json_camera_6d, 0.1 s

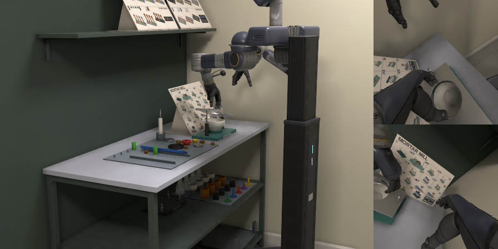R 330 -241 3005, 1 98 20, -79 -12 61, 96, tips 15 -12 123, 21 106 124, 4 106 125, -13 107 122, -28 104 102. L 159 -107 2884, -2 100 -8, -46 -8 -89, 70, tips 15 -4 125, 24 -89 125, 6 -90 125, -10 -41 66, -21 -39 60. Base. Camera 644, -1 -98 -20
{"right": {"position": [0.330, -0.241, 3.005], "rotation": [-0.617, 0.166, -0.770, -0.787, -0.118, 0.605], "gripper": 0.096, "thumb": [0.015, -0.012, 0.123], "index": [0.021, 0.106, 0.124], "middle": [0.004, 0.106, 0.125], "ring": [-0.013, 0.107, 0.122], "little": [-0.028, 0.104, 0.102]}, "left": {"position": [0.159, -0.107, 2.884], "rotation": [0.890, -0.014, -0.456, -0.455, -0.082, -0.887], "gripper": 0.070, "thumb": [0.015, -0.004, 0.125], "index": [0.024, -0.089, 0.125], "middle": [0.006, -0.090, 0.125], "ring": [-0.010, -0.041, 0.066], "little": [-0.021, -0.039, 0.060]}, "base": [0.000, 0.000, 0.000]}

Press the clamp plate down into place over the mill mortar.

{"right": {"position": [0.330, -0.241, 3.005], "rotation": [-0.617, 0.166, -0.770, -0.787, -0.118, 0.605], "gripper": 0.096, "thumb": [0.015, -0.012, 0.123], "index": [0.021, 0.106, 0.124], "middle": [0.004, 0.106, 0.125], "ring": [-0.013, 0.107, 0.122], "little": [-0.028, 0.104, 0.102]}, "left": {"position": [0.160, -0.107, 2.884], "rotation": [0.890, -0.016, -0.456, -0.456, -0.081, -0.887], "gripper": 0.070, "thumb": [0.015, -0.004, 0.125], "index": [0.024, -0.089, 0.125], "middle": [0.007, -0.090, 0.125], "ring": [-0.010, -0.041, 0.066], "little": [-0.021, -0.039, 0.060]}, "base": [0.000, 0.000, 0.000]}
